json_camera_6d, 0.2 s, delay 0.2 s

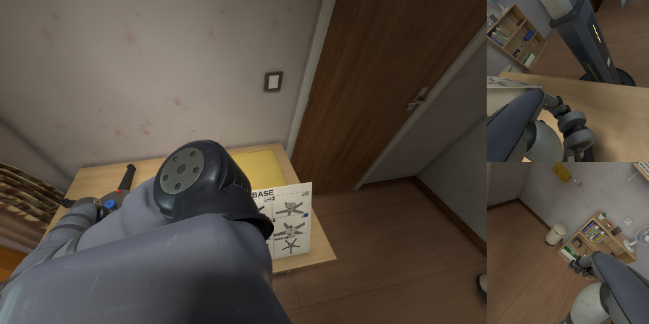R 490 340 12, 0 67 74, 95 -23 21, 96, tips 15 -12 123, 21 106 124, 4 106 125, -13 107 122, -28 104 102. L -390 324 642, -4 69 73, -87 -38 32, 40, tips 15 -18 124, 23 -73 125, 6 -73 125, -10 -43 56, -22 -42 51. Base. Head 72 48. Camera 768, 0 -67 -74
{"right": {"position": [0.490, 0.340, 0.012], "rotation": [-0.315, -0.706, 0.635, 0.949, -0.235, 0.211], "gripper": 0.096, "thumb": [0.015, -0.012, 0.123], "index": [0.021, 0.106, 0.124], "middle": [0.004, 0.106, 0.125], "ring": [-0.013, 0.107, 0.122], "little": [-0.028, 0.104, 0.102]}, "left": {"position": [-0.390, 0.324, 0.642], "rotation": [-0.493, 0.620, -0.610, -0.869, -0.380, 0.316], "gripper": 0.040, "thumb": [0.015, -0.018, 0.124], "index": [0.023, -0.073, 0.125], "middle": [0.006, -0.073, 0.125], "ring": [-0.010, -0.043, 0.056], "little": [-0.022, -0.042, 0.051]}, "base": [0.000, 0.000, 0.000], "head": [1.250, 0.838]}

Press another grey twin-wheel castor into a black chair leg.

{"right": {"position": [0.490, 0.341, 0.012], "rotation": [-0.315, -0.706, 0.634, 0.949, -0.234, 0.211], "gripper": 0.096, "thumb": [0.015, -0.012, 0.123], "index": [0.021, 0.106, 0.124], "middle": [0.004, 0.106, 0.125], "ring": [-0.013, 0.107, 0.122], "little": [-0.028, 0.104, 0.102]}, "left": {"position": [-0.390, 0.322, 0.640], "rotation": [-0.494, 0.621, -0.609, -0.869, -0.383, 0.314], "gripper": 0.049, "thumb": [0.015, -0.013, 0.124], "index": [0.023, -0.078, 0.125], "middle": [0.006, -0.078, 0.125], "ring": [-0.010, -0.043, 0.055], "little": [-0.021, -0.042, 0.051]}, "base": [0.000, 0.000, 0.000], "head": [1.250, 0.838]}
